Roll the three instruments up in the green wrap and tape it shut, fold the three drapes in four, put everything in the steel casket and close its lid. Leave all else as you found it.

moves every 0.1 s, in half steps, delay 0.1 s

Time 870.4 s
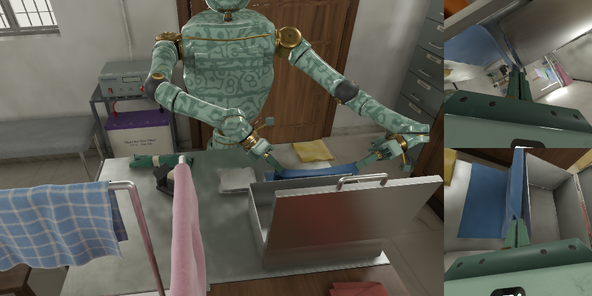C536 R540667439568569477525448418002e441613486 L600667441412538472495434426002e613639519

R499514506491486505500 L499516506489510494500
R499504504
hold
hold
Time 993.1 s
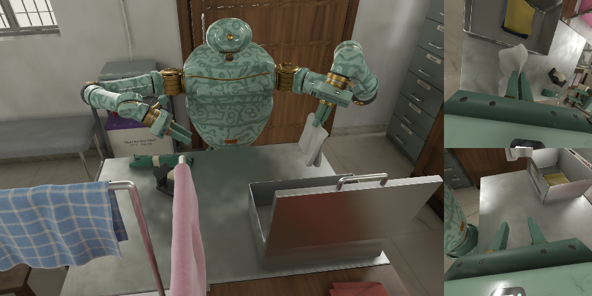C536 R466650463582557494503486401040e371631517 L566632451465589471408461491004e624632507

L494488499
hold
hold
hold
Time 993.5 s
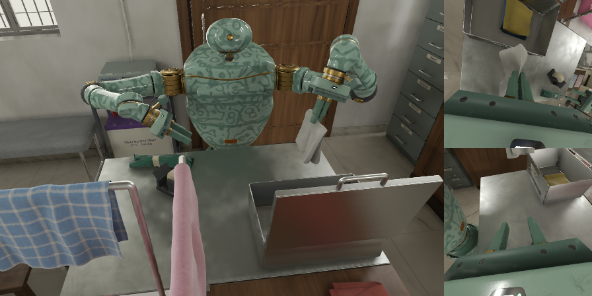C536 R466650463582557494503486401040e371631517 L564630450467590471408463491004e621628504

hold
hold
hold
hold
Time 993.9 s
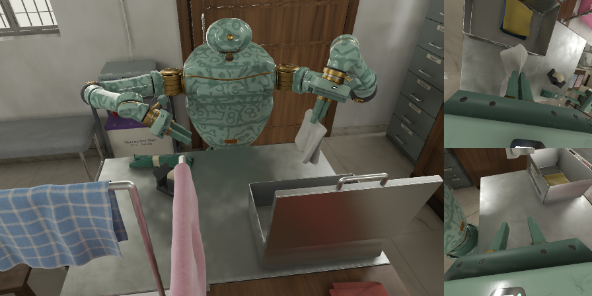C536 R466650463582557494503486401040e371631517 L564630450467590471408463491004e621628504

hold
hold
hold
hold
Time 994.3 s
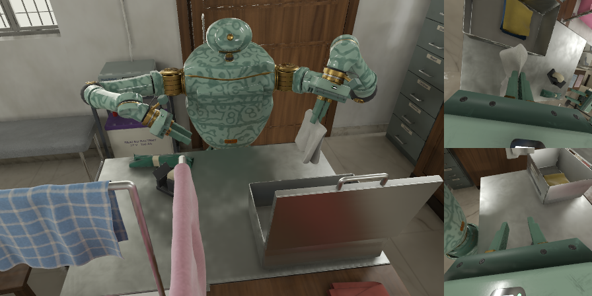C536 R466650463582557494503486401040e371631517 L564630450467590471408463491004e621628504

hold
hold
hold
hold
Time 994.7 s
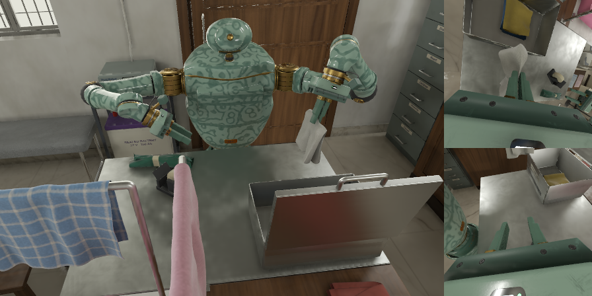C536 R466650463582557494503486401040e371631517 L564630450467590471408463491004e621628504

hold
hold
hold
hold
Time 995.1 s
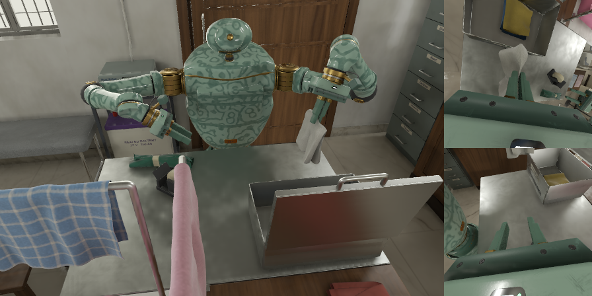C536 R466650463582557494503486401040e371631517 L564630450467590471408463491004e621628504

hold
hold
hold
hold
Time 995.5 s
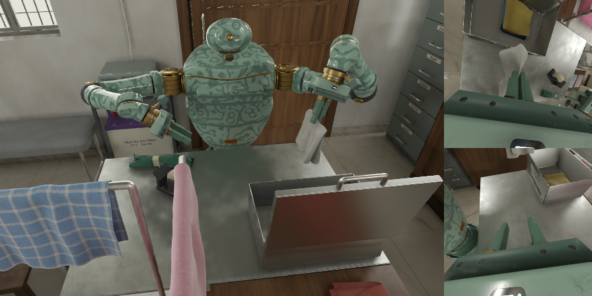C536 R466650463582557494503486401040e371631517 L564630450467590471408463491004e621628504

hold
hold
hold
hold
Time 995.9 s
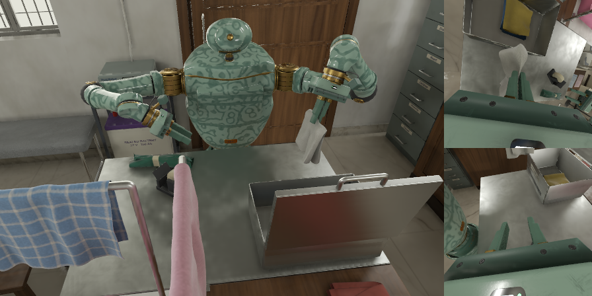C536 R466650463582557494503486401040e371631517 L564630450467590471408463491004e621628504

hold
L491498477
L481498452500502500500e464504461
L476500443
